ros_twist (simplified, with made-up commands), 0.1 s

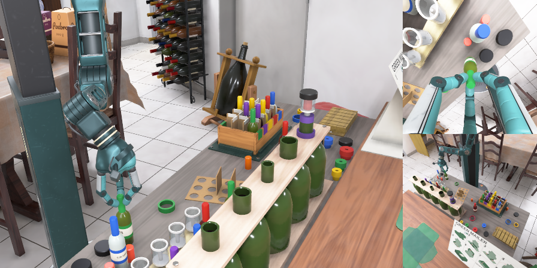R -13 -393 134, 0 0 -100, -67 74 0, 12, tips 0 -13 152, 13 8 152, -13 7 152. Base. Camera -242 -1294 751, 41 80 -44, 88 -47 -4

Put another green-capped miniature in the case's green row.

twist: {linear: {x: 0.000, y: 0.000, z: 0.033}, angular: {x: 0.00, y: 0.00, z: 0.00}}
gripper: {position: 0.011}
thumb: {thumb_x: 0.000, thumb_y: 0.000, thumb_z: 0.000}
index: {index_x: 0.000, index_y: 0.000, index_z: 0.000}
middle: {middle_x: 0.000, middle_y: 0.000, middle_z: 0.000}
cmd_vel: {linear: {x: 0.000, y: 0.000}, angular: {z: 0.00}}
